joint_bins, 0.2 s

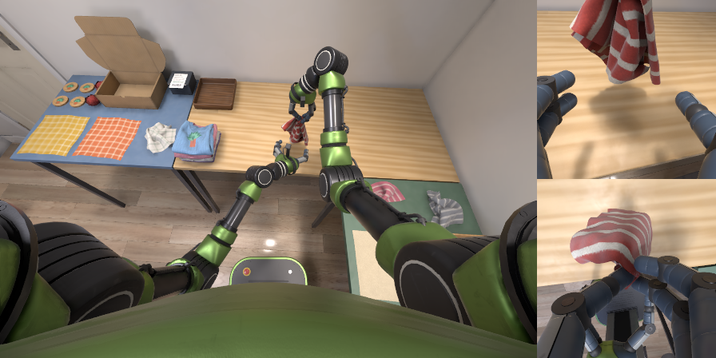R joints -4 38 84 38 -108 114, 668 -123 233, 4 -7 -100, -8 -99 6, 0, tips 0 -1 145, 12 15 143, -12 11 148. L joints -30 -1 101 47 -40 56, 584 -98 145, 88 -28 -39, -30 -95 0, 94, tips 0 56 146, 12 -55 147, -12 -55 147. Torso joints 643. Base. Head 0 63. Camera 98 -1 829, 45 0 -89, 0 -100 0

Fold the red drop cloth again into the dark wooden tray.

128 128 128 128 128 128 0 128 128 128 128 128 128 128 128 128 128 128 128 128 128 128 191 128 128 128 128 128 128 128 128 128 128 128 128 128 128 128
